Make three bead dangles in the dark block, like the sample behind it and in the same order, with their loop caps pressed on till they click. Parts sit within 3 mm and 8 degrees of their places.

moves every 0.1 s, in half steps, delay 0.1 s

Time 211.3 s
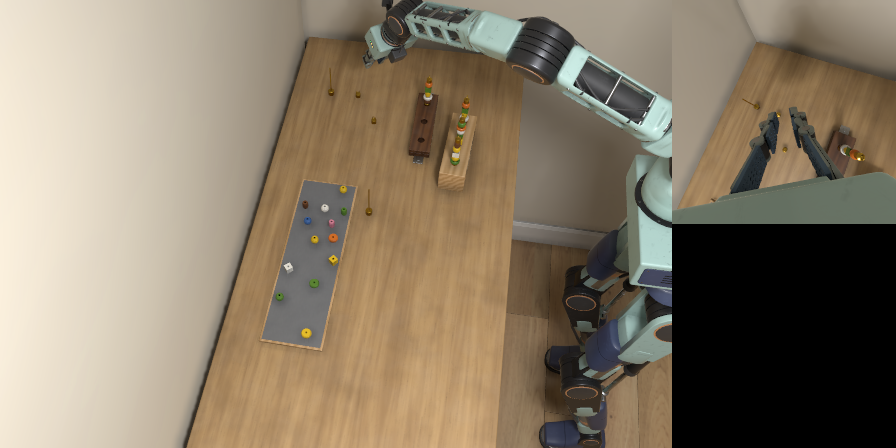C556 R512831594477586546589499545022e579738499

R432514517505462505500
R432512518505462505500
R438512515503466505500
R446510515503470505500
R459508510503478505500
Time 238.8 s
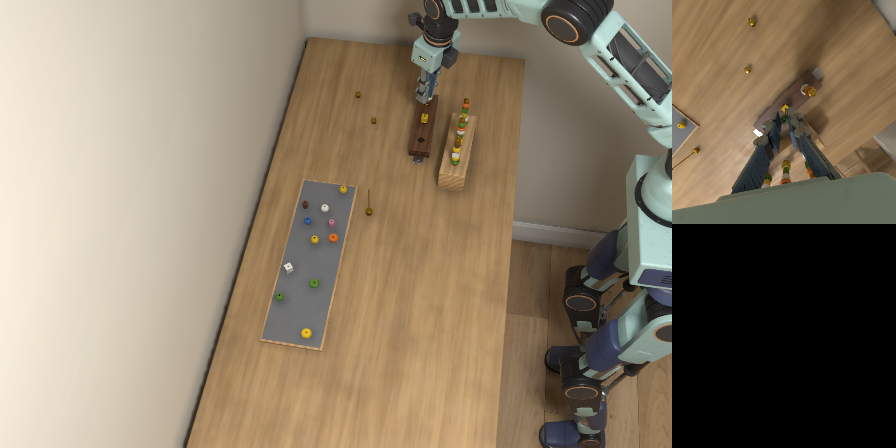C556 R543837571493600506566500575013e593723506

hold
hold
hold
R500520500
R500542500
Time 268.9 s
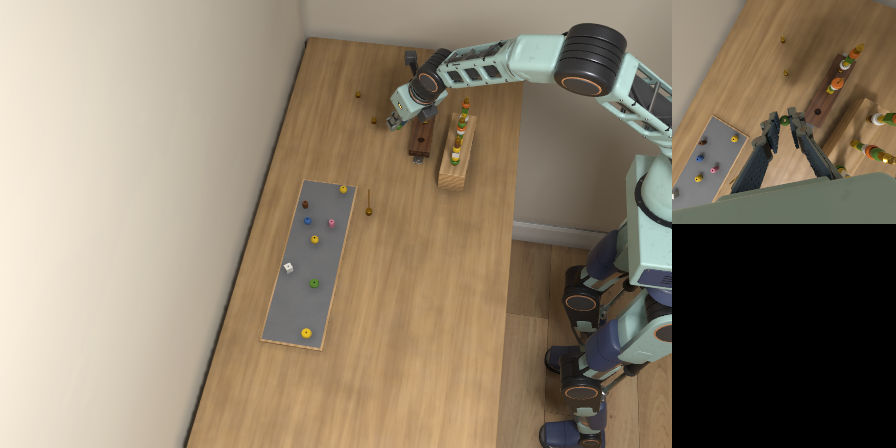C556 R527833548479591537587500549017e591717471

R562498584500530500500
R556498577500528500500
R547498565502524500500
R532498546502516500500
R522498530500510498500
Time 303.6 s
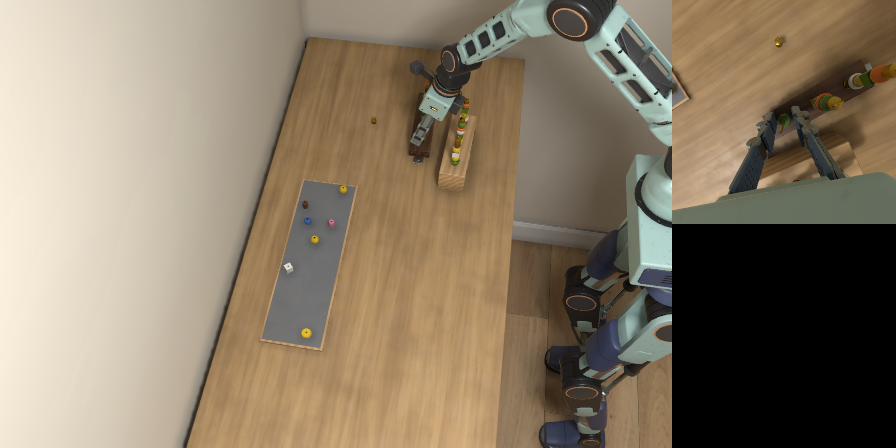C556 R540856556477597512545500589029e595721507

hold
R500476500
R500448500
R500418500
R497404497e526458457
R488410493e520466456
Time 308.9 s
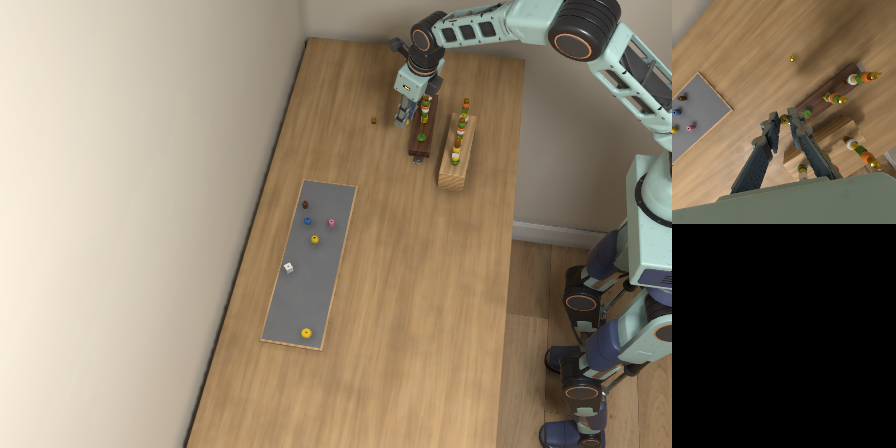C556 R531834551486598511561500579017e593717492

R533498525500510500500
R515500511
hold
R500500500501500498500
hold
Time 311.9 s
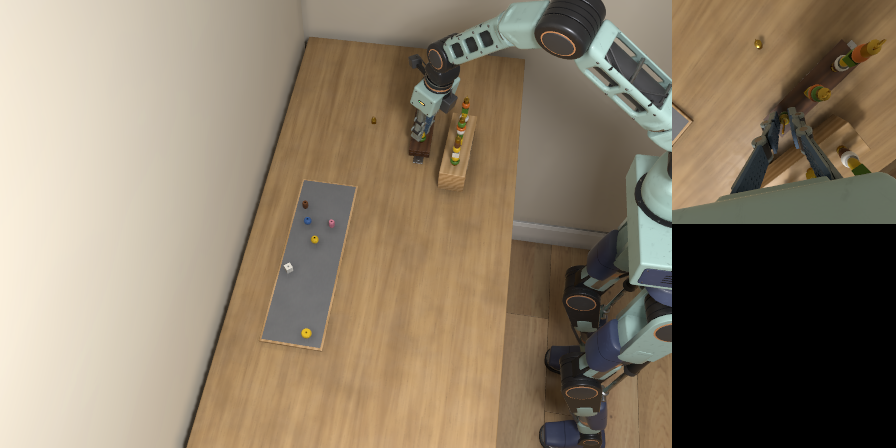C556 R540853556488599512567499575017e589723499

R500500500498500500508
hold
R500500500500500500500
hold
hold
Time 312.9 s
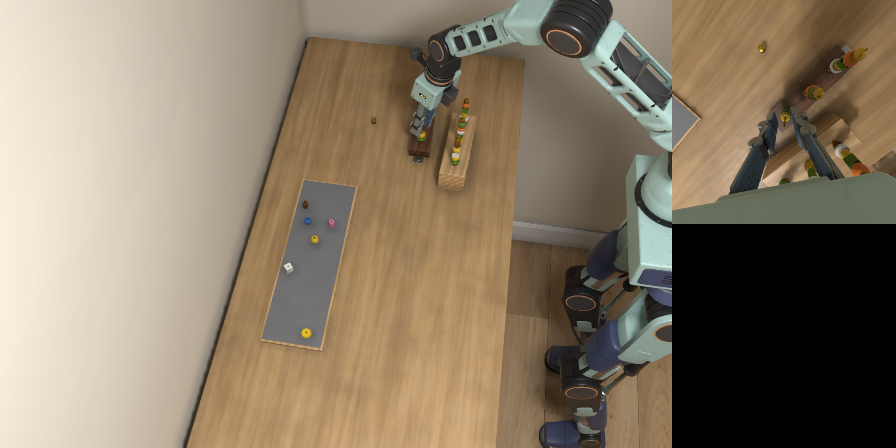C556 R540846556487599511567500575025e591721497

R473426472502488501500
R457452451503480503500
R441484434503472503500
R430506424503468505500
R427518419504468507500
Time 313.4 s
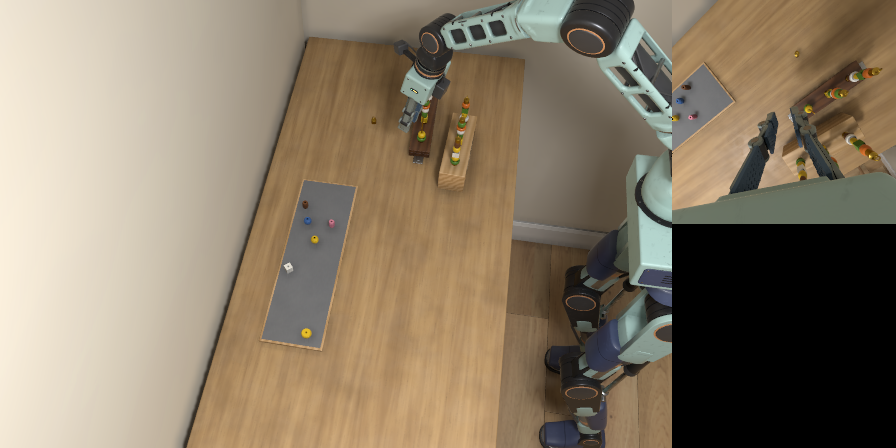C556 R530833544483598511552500585025e596714489

R426520417504466507500
R427520419502466508500
R429520420502468508500
R429520420502466508500
R429518420502466508500e474526486
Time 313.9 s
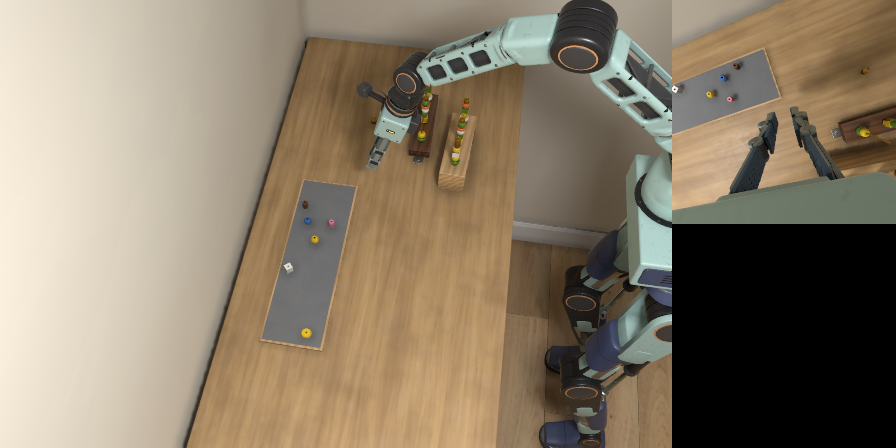C556 R510838522474596507523500597025e591718485

R429518420499468506500
R428520417499466506500
R429520420500466508500
R427520419498466509500
R429520420498468509500
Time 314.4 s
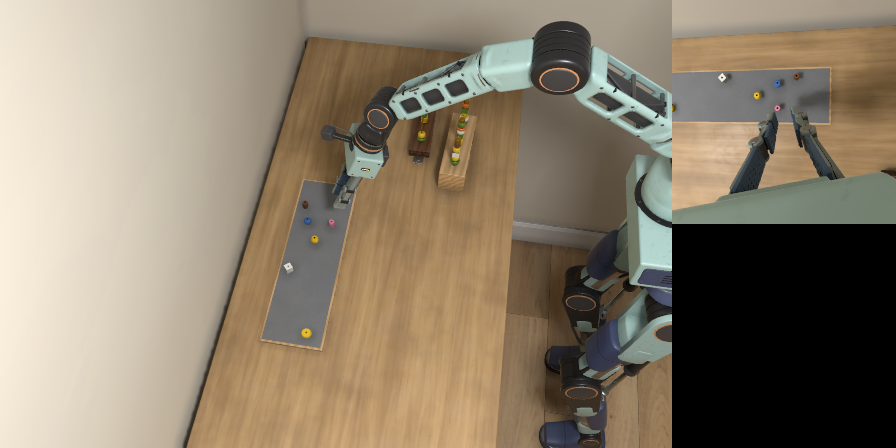C556 R490844500467595498491500600025e583726482

R429520420498468509500
R429520419498466509500
R432518422498468509500
R437516429496470507500
R446514439498474507500
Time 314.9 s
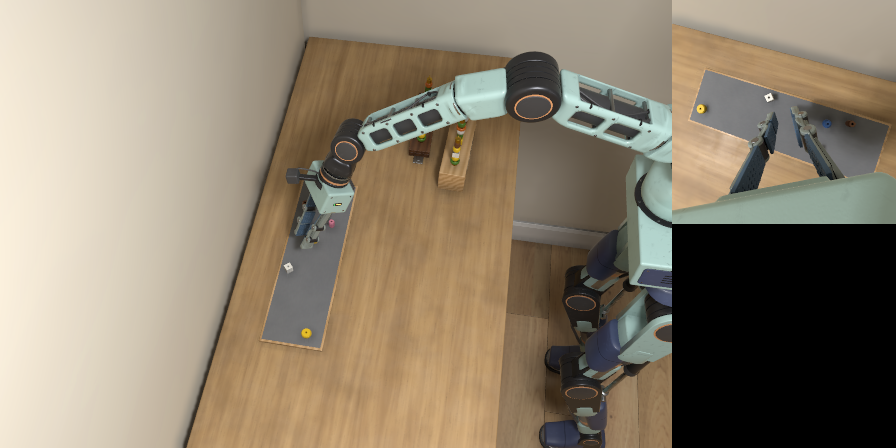C556 R471849478464592485462500592025e574741481

R459512458497482505500
R474508469497488505500
R487504489
hold
R500500500500500500500
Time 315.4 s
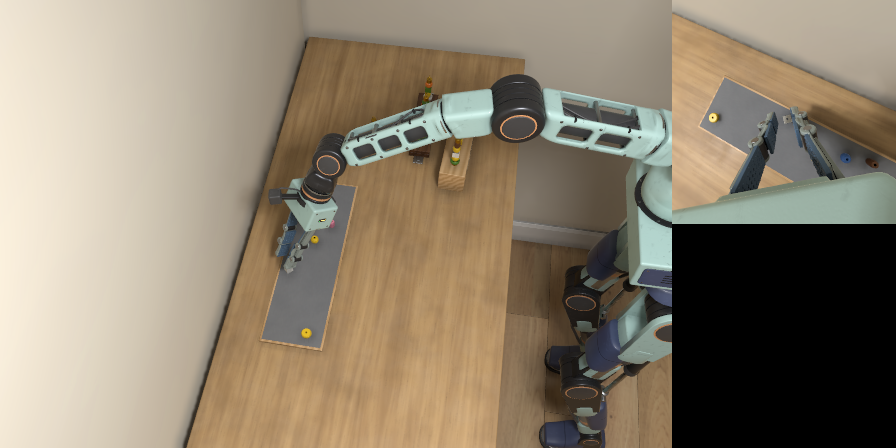C556 R463851470464591479450500587025e569754480

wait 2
R500512500
R498526500500498500500
R498538500
R498538500
R500530500
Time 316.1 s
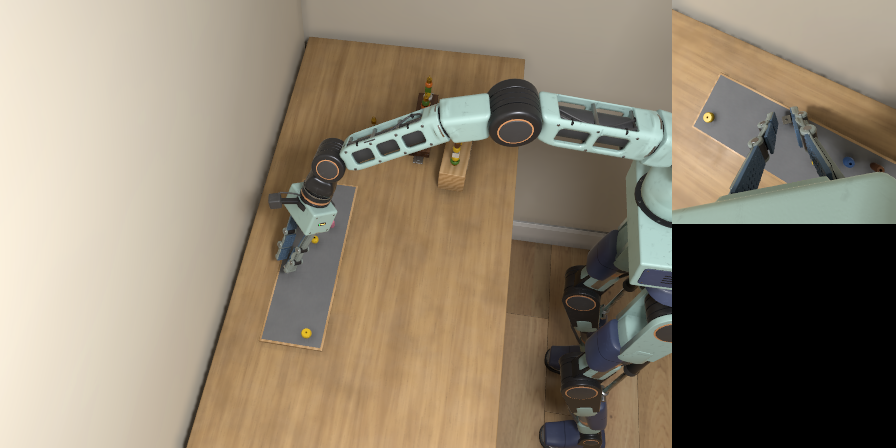C556 R463856470464591479449500586025e568757480

R500520500
hold
R500502500
hold
hold
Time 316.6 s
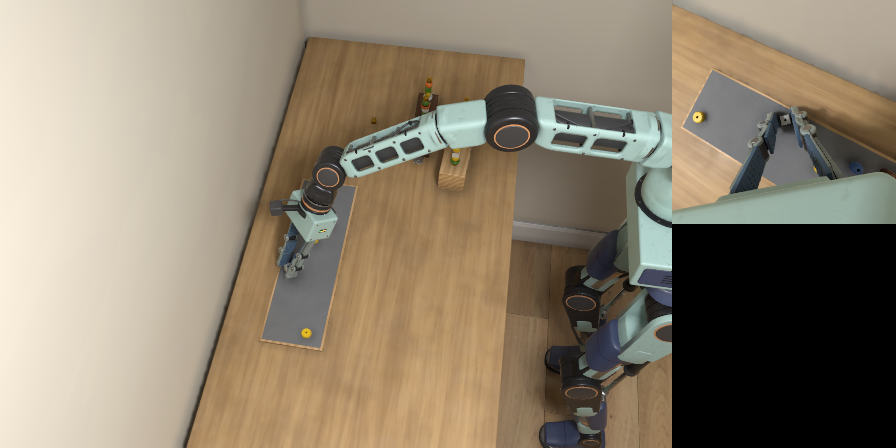C556 R463861470464591479449500586025e568760481

R500500500500500500487
hold
hold
hold
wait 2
R503476503
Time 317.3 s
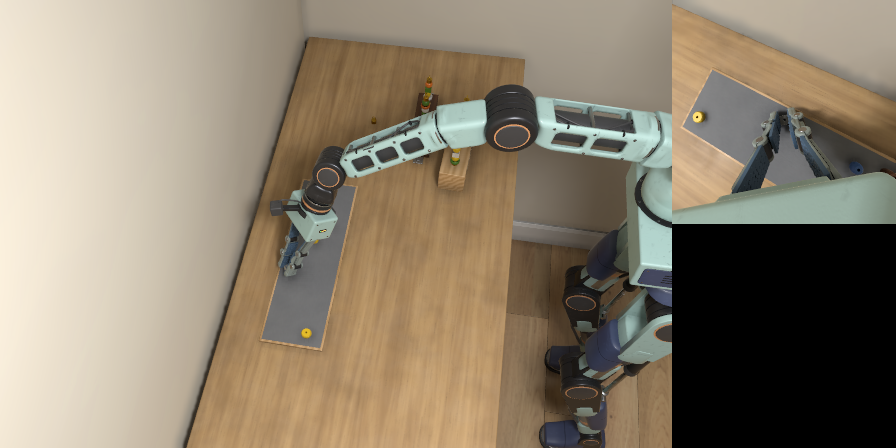C556 R463861470464591479449500586015e568760481

R508454508500502500500
R523448527500508500500
R543460549500512500500
R560470568500516500500e537414524
R570476576500518500500e539420525
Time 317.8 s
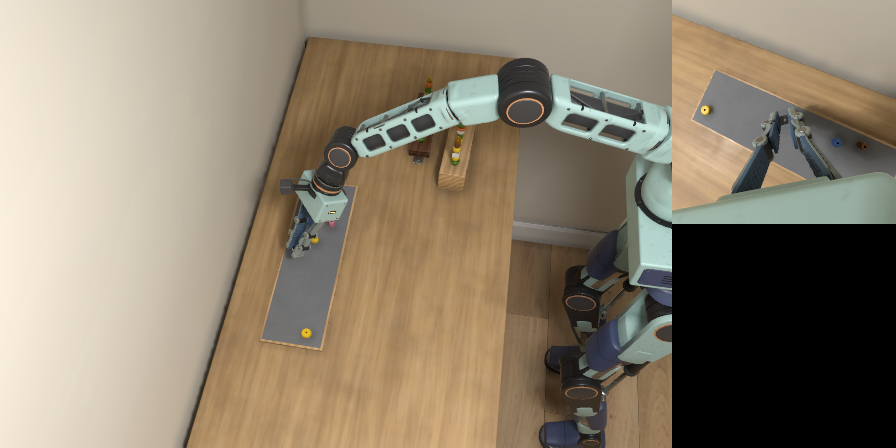C556 R469851478462591481455500589015e572747483

R573480579500518498500
R574480583500518498500
R573480581500520498500
R573480579500520498500
R573480579500518498500
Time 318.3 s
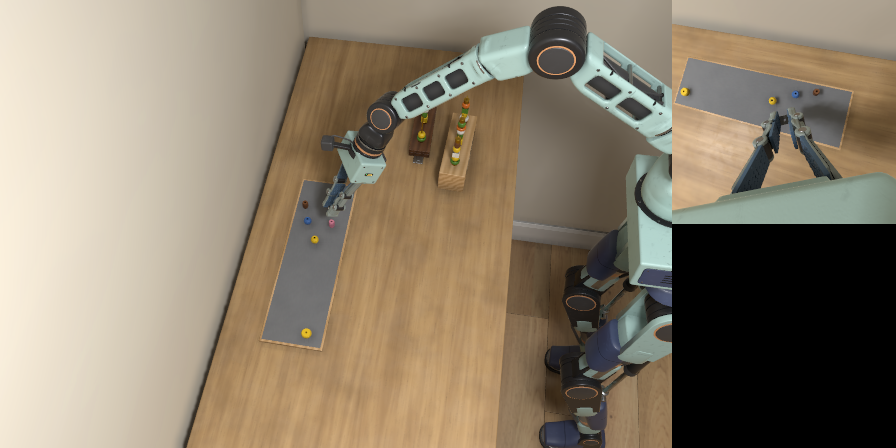C556 R489845499459590488472500596015e584728492

R571482581500518498500
R571482581501518498500
R573480581501520498500
R575478581500520498500
R573480581500518500500
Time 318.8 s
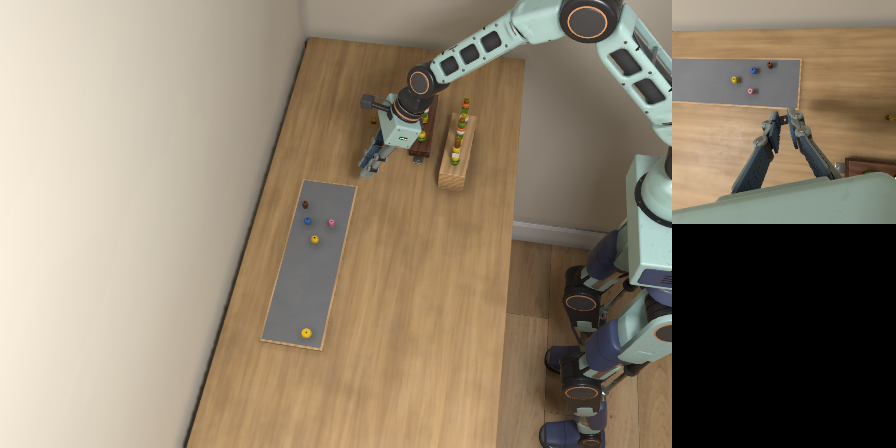C556 R509839521458591496490500600015e597716500

R574480583500518500500
R573480581500520498500
R573480581500520498500e539478509
R573482579500520498500
R565486573500518498500
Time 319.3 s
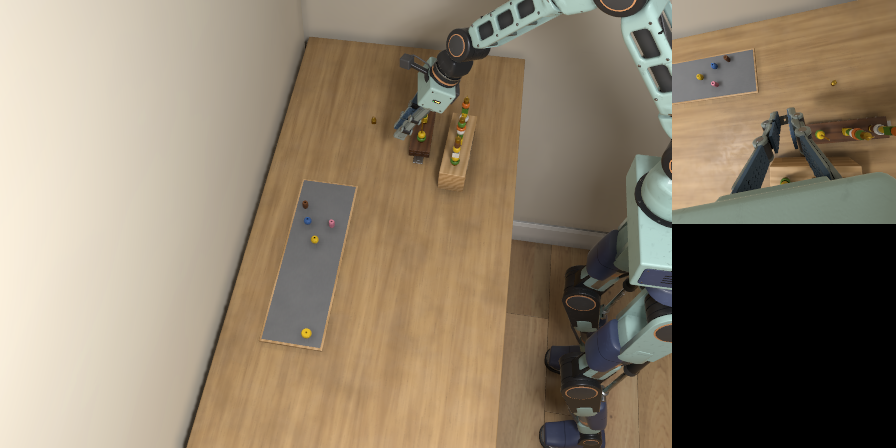C556 R529834543458591503508500600015e610709507

R559492566502514500500
R542498547502510500500
R528500530500508500500
R511500512
hold
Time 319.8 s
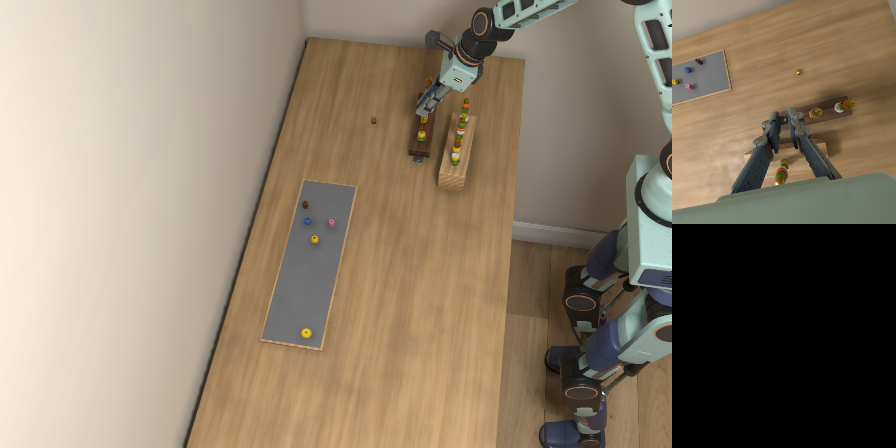C556 R541832556458591508519500598015e617706510

hold
R498502500
R498506500
R498508499
R498508499
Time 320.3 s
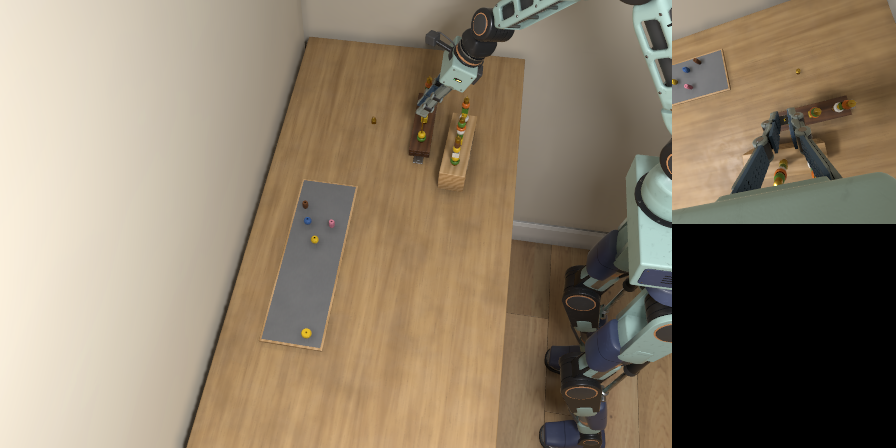C556 R541833556458591508519500598015e617706511

R500508498
R500510500
R500510500
R500508500
R500508500
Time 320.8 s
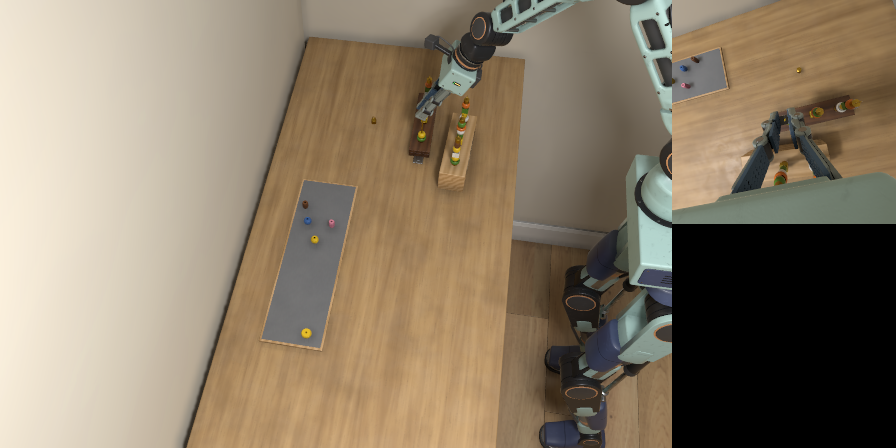C556 R541835556458591508519500598015e616707512

R500510502
R500508502
hold
hold
R500516498
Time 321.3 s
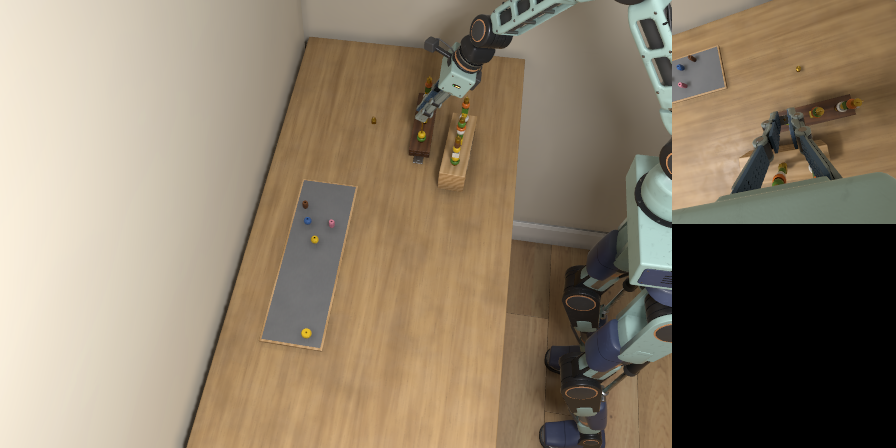C556 R541837556458591508519500598015e616708513

R500534500
R500548500
R500550500
R500540500
R500526500
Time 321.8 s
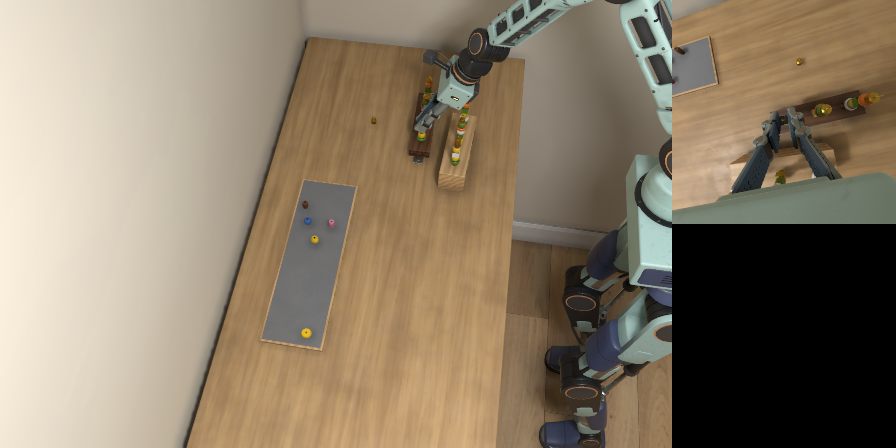C556 R541847555458591508519500598015e614713519

R500512500
hold
hold
R500500500500500500507
hold
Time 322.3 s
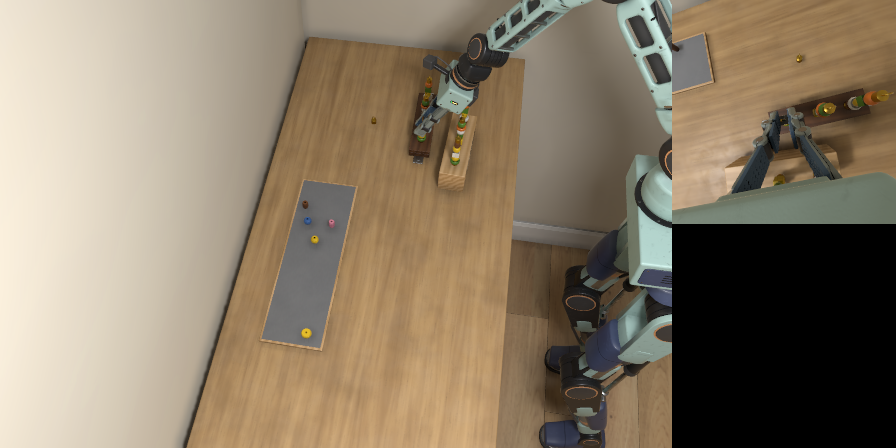C556 R541850556458591508519500598015e614715522

hold
hold
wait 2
R500476500
R500450498
R491430490500500498500
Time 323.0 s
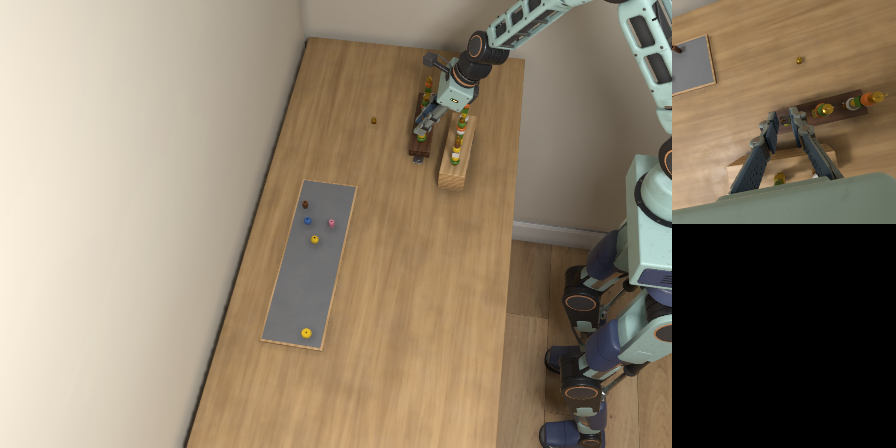C556 R541846556458591508519500598022e614714521

R481426480
R462446462499498496500
R447478443
R434504430501498494500
R428516423501498494500
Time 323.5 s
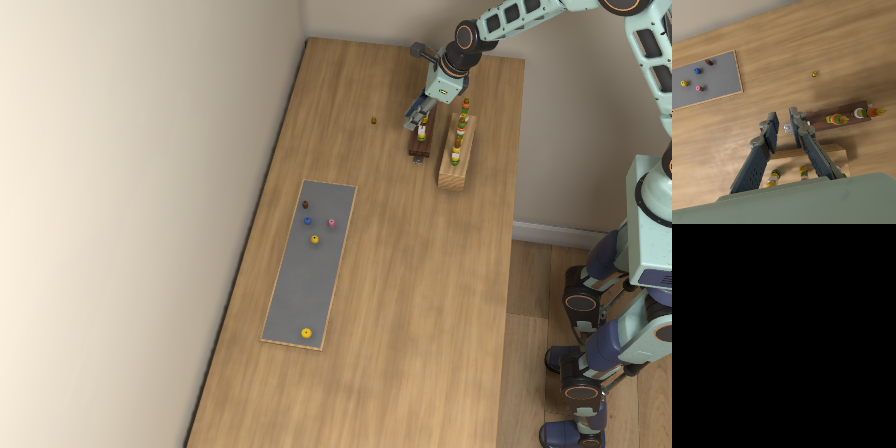C556 R532833546461592507518500598022e611707506

R427524421499498494500
R427526421499498494505
R425524421499498496500
R427524421499498496500
R428524425499498496500
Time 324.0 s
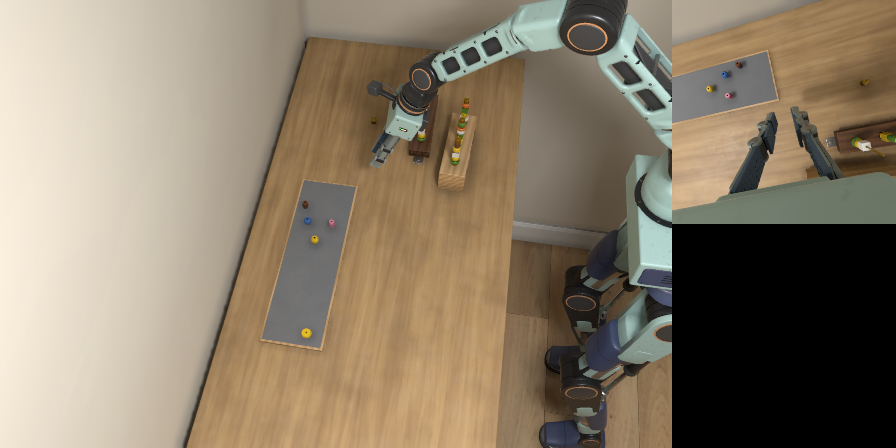C556 R512839525466594506516500599027e595715492

R427526421499496496500e447546445
R425524421499496496500
R428524423499498496500
R428524425499498494500
R430524422499498494500
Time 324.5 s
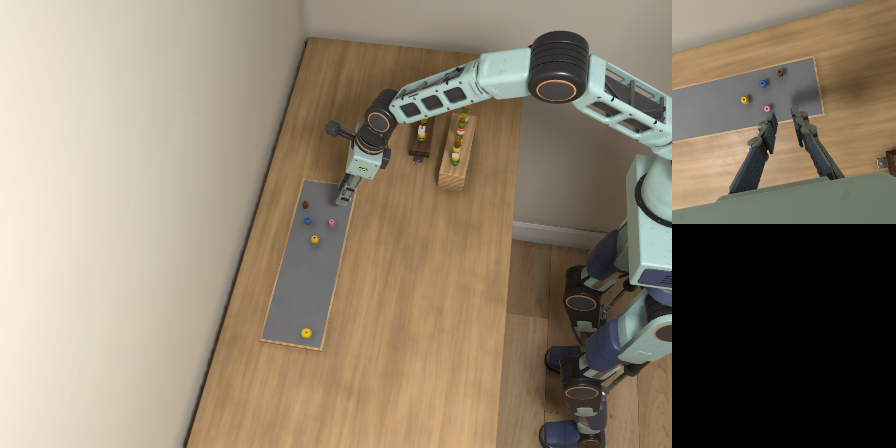C556 R492846504471596504514500599027e582728478

R435522429499498496500
R445518441500498498500
R459514458
R475510473500498500500
R488504486
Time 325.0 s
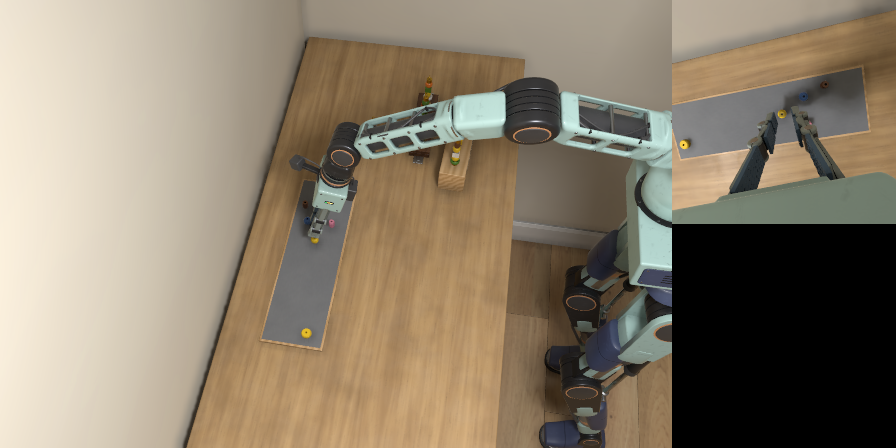C556 R478851489475597503512500599027e573744470

R495500497
hold
hold
R500512502
R499526502
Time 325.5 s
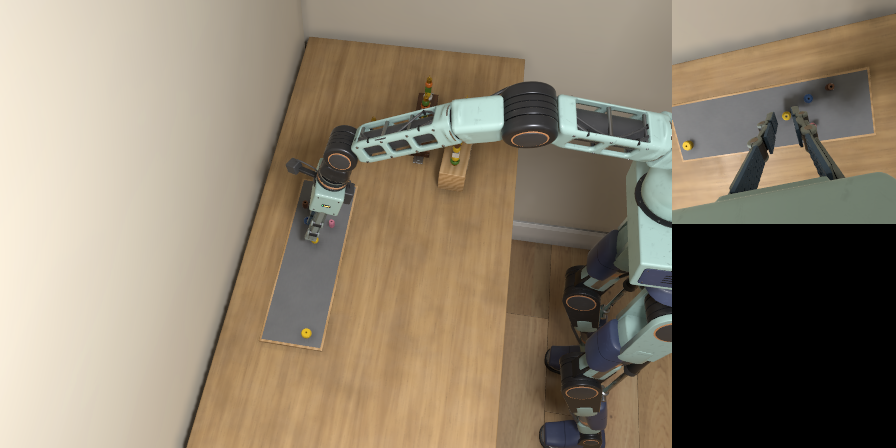C556 R476852488475597503512500599027e572746469

R499536502
R498538500
R500530500
R500520500
R500508500
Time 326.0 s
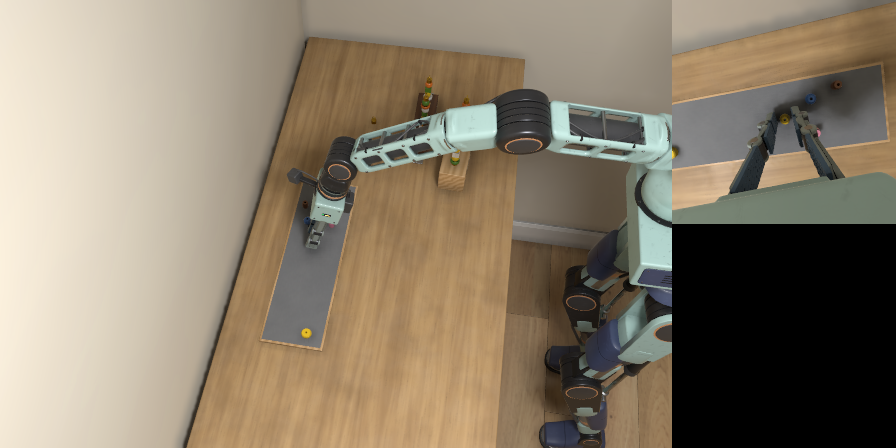C556 R476860488475597503511500599027e570751470

hold
R500500500
hold
R500500500500500500489
hold
hold
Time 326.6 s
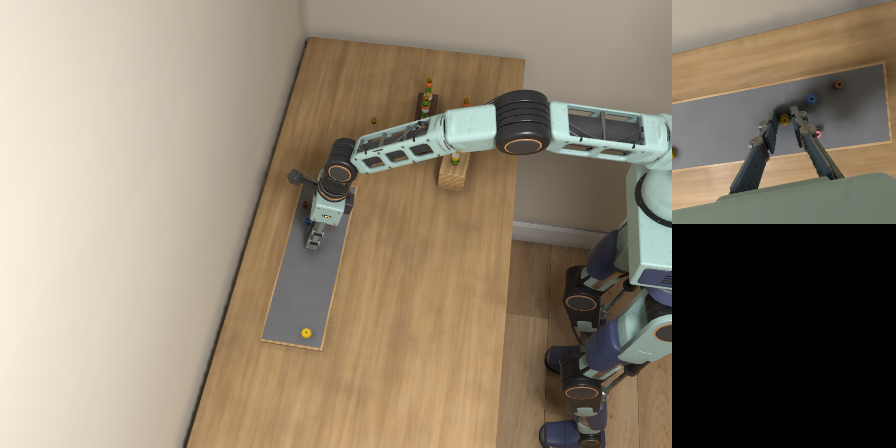C556 R476861488475597503511500599020e570752470

hold
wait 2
R505478505500502500500
R512454514500504500500
R531444534500508500500
R551448556500512500500
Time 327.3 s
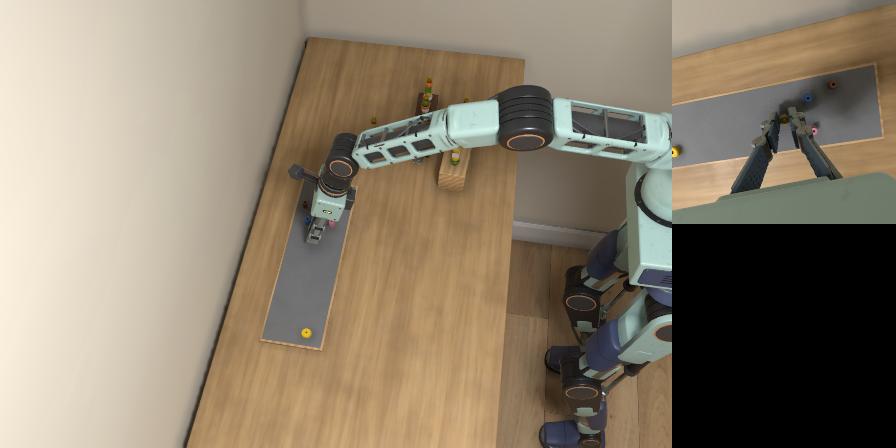C556 R477856489474597503513500599017e571748470

R562460569500514500500
R568470576500516498500
R573476579500518498500e531448519
R573476579500518498500
R572474577500516498500
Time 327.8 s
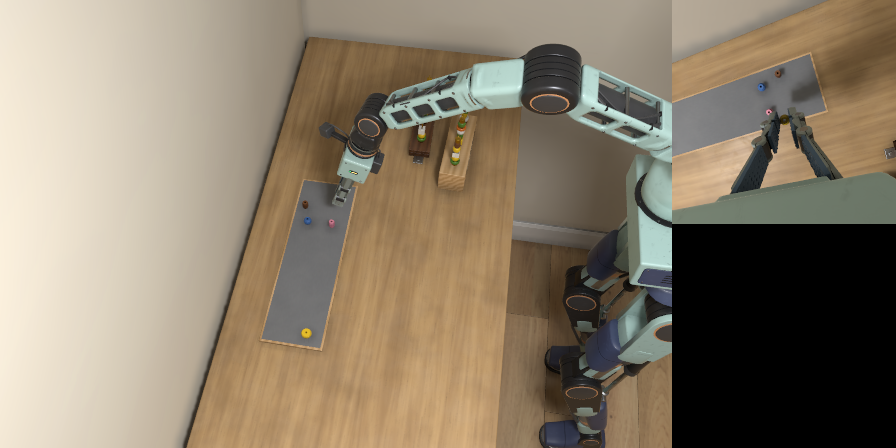C556 R494846508475597507526500596017e580730475

R570474578500516498500
R573476579502518500500
R573476579502518500500
R570476578500516498500
R571476580500518498500
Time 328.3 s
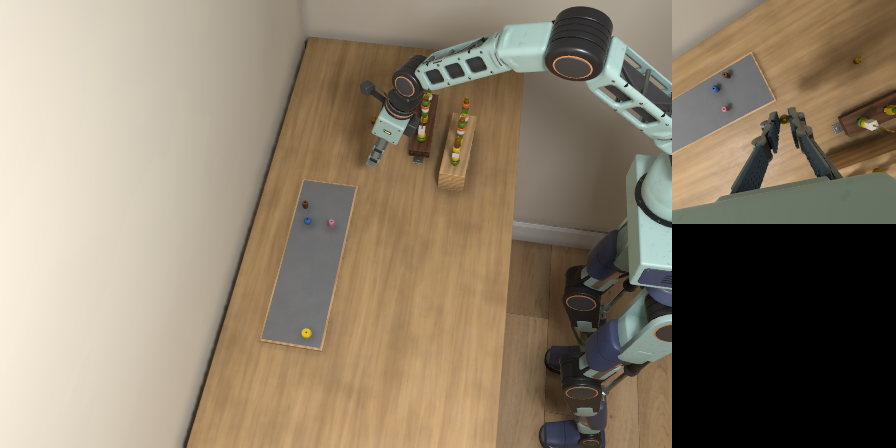C556 R514839528476596511542500591017e590718483

R573476579500518498500
R573476579501516498500
R567484572502516500500
R556492561500514500500
R540498546500510498500
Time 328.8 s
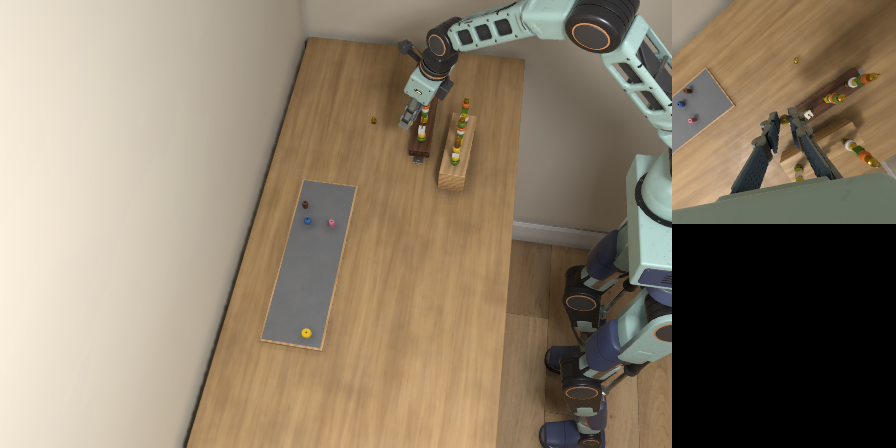C556 R533833549478597514555500583017e598712491

R526500529500506498500e501502506
R511502512
hold
R500500500
hold
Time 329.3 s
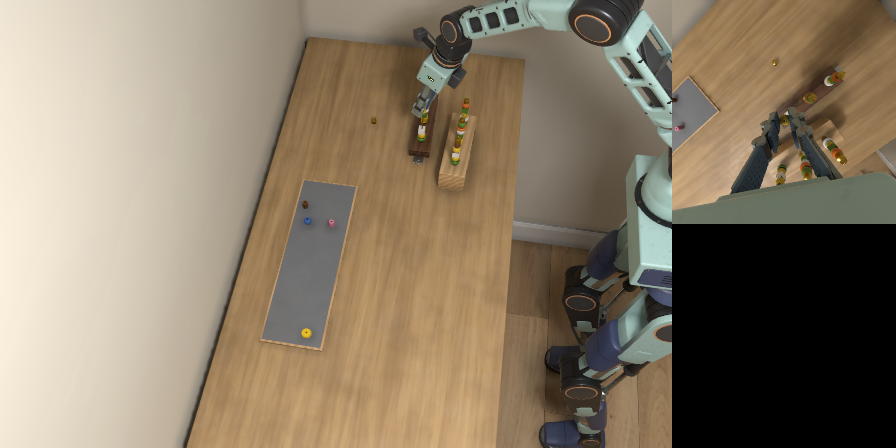C556 R540833556480597515560500580017e600711493

hold
R502504500
R504508499
R504510499
R504512499
R502510500
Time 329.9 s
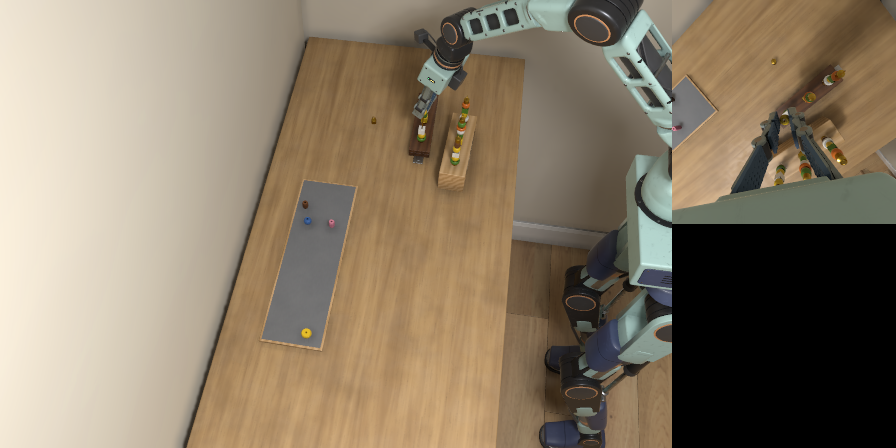C556 R540834556480597515559500580017e600712494

R500508500
R500508500
R500510500
R500508500
hold
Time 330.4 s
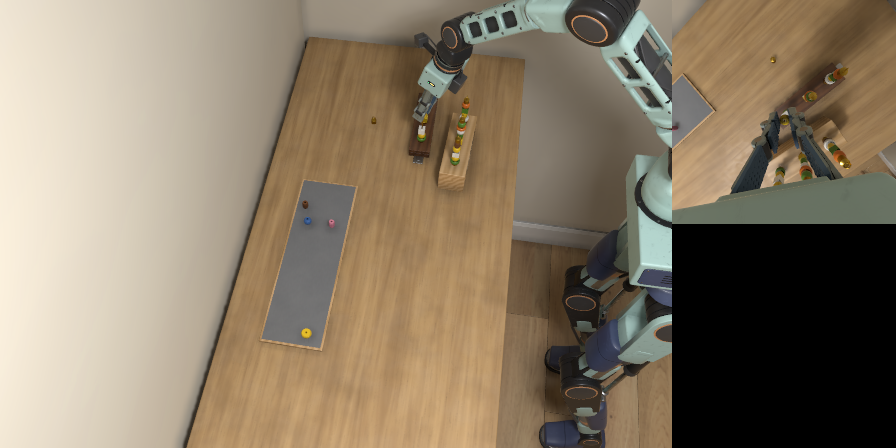C556 R540837556480597515559500580017e599712494

R502502500
hold
hold
R500514500
R500534500
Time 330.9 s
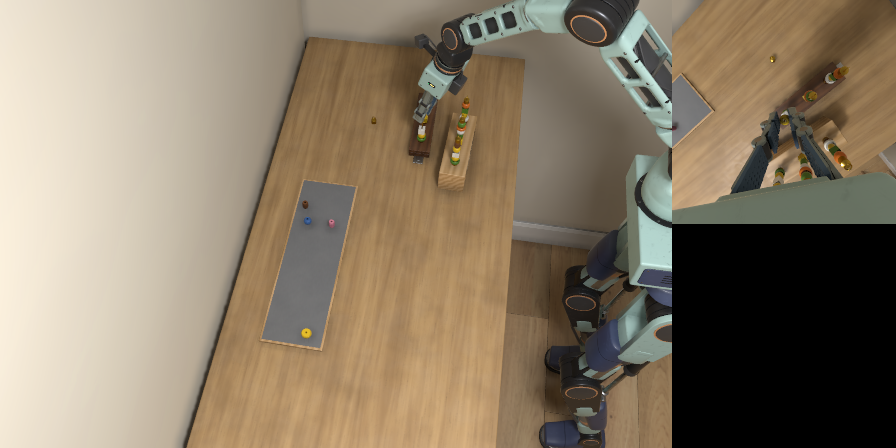C556 R541837556480597515560500580017e599713495

R500544500
R498538500
R500522500
hold
hold
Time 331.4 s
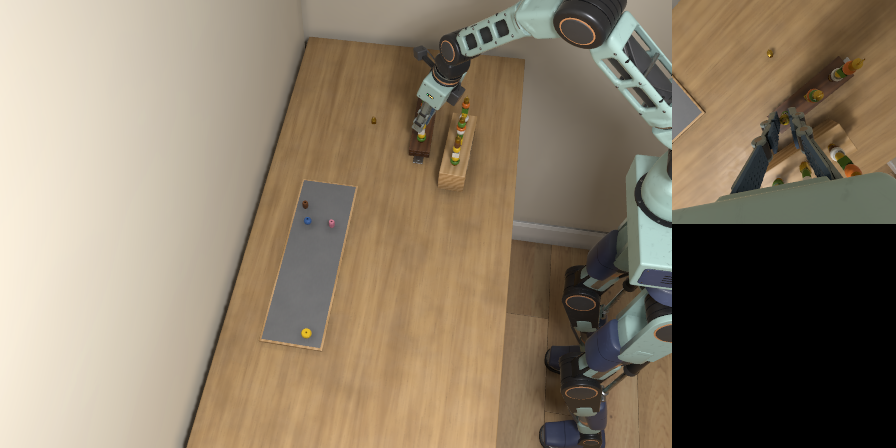C556 R540846556480597515560500580017e595717498

R500500500
R500500500500500500507
R500500500
hold
hold
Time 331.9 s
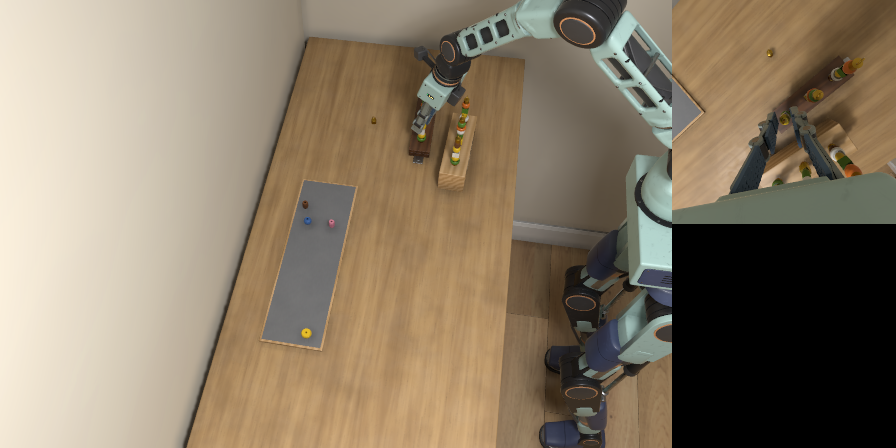C556 R541846556480597515560500580025e596716498

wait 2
R498478499
R495456497
R483440490500498502500
R468442479500494502500
R444462464502490501500
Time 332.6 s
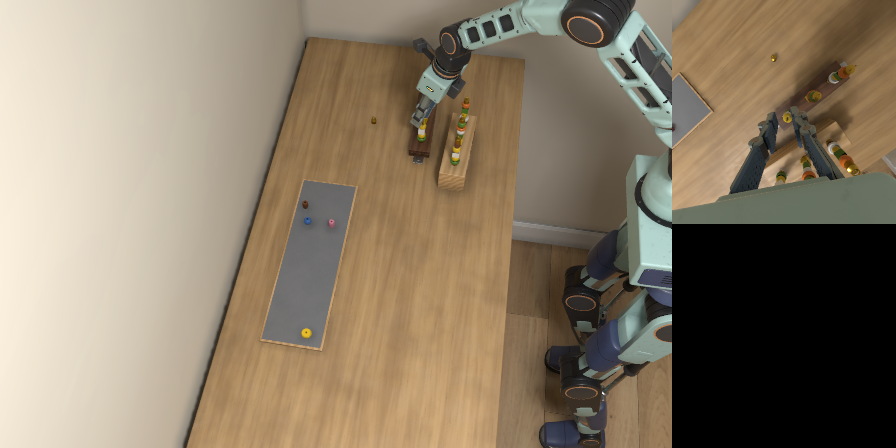C556 R539838555479597515559500581025e598713495

R427492452502486501500
R417514446500486502500
R415524447500486502500
R413526445501484504500
R415528445503484503500
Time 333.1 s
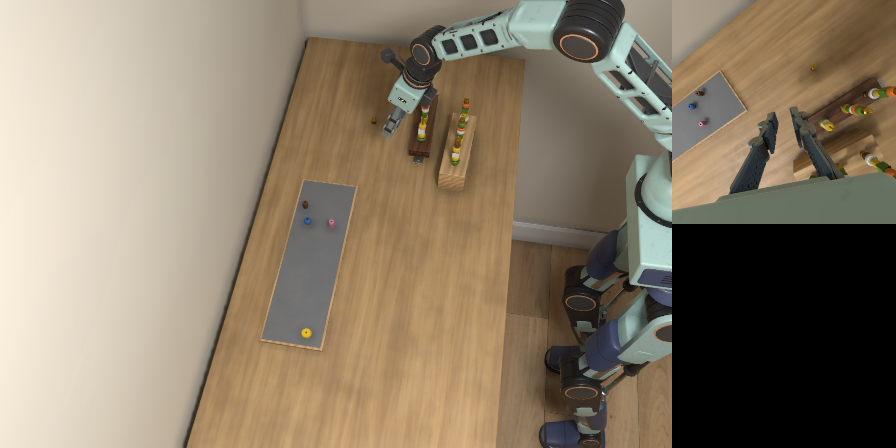C556 R520836543476596514549500587025e592717489

R416528444501484504500
R415528445501484504500
R415526447501484504500e460550481
R415528445501484506500
R415528445501484506500
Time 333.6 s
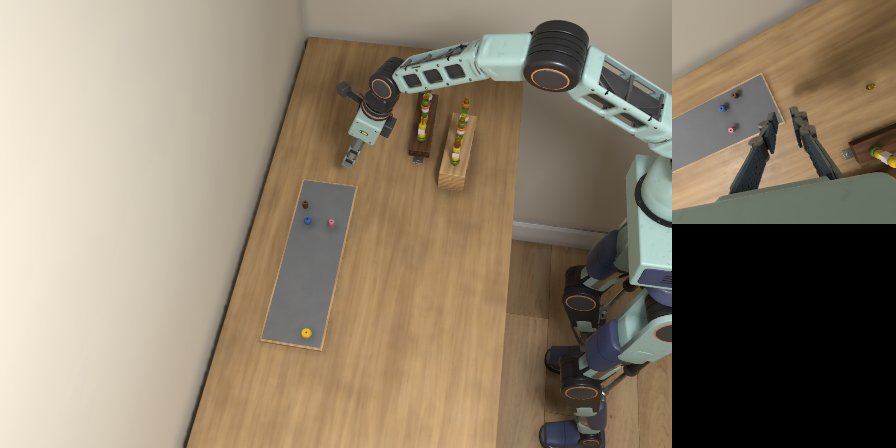C556 R496843528472595511535500594025e581730484

R415528447501486504500
R422524451501486504500
R437520460501488504500
R456512472499492504500
R471508480499494504500
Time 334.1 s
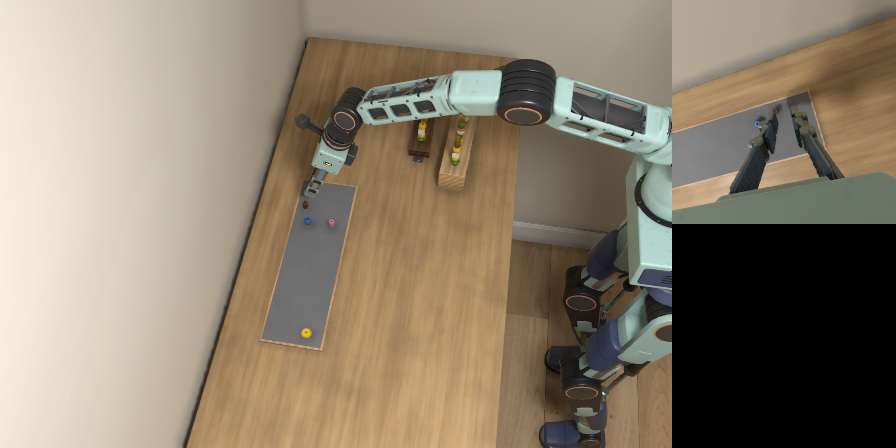C556 R475850515469595508523499597025e572747481

R486504491
hold
hold
hold
R500512500
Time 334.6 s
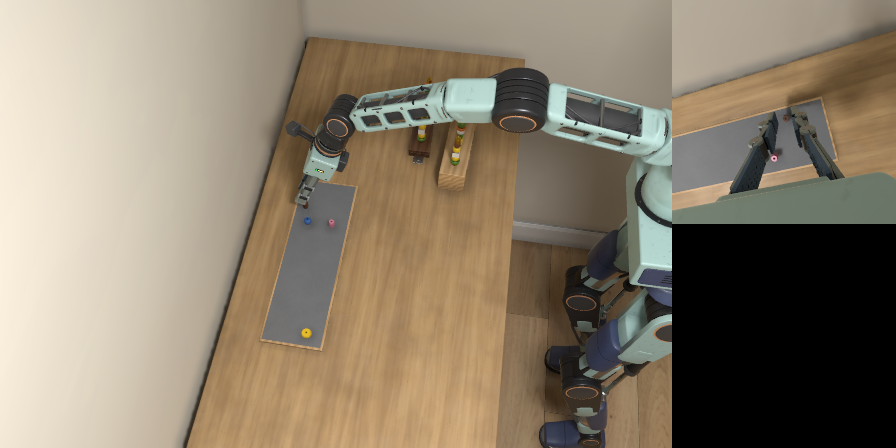C556 R471851512467594507520500598025e571750481

R502526500
R502538500
R500538500
R500530500
R500520500
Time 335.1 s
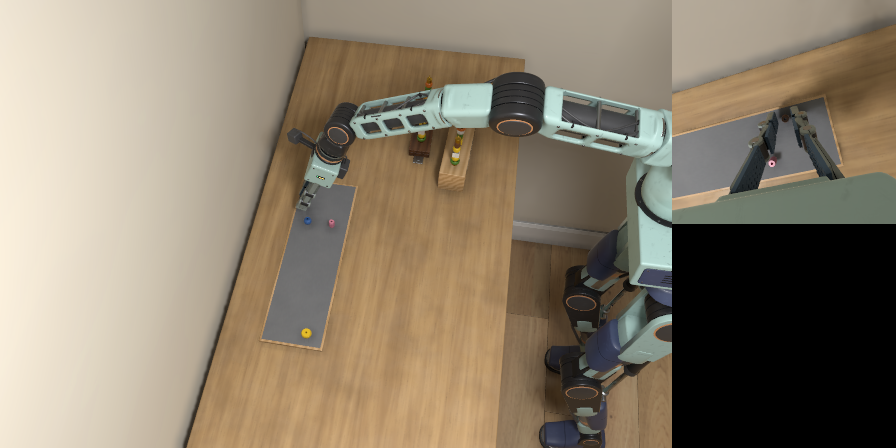C556 R471858512467594507520500598025e569754482

hold
hold
hold
hold
R500500500500500500486
hold
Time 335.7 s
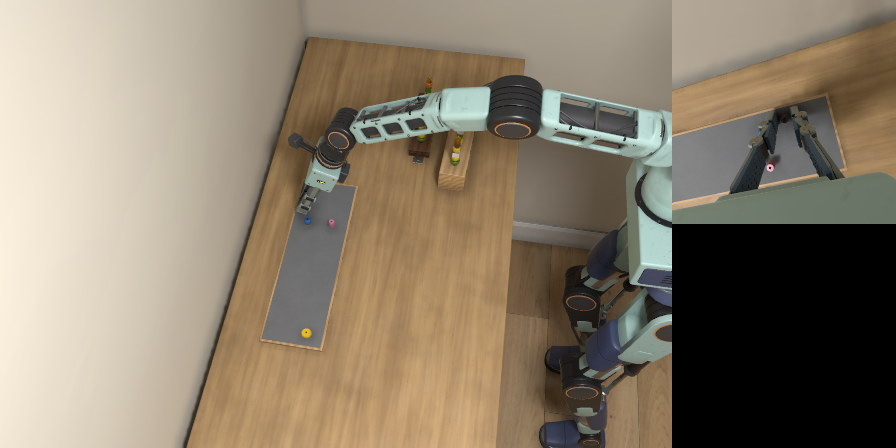C556 R471861512467594507520500598025e569755482

hold
hold
hold
hold
R505478505
R515454511
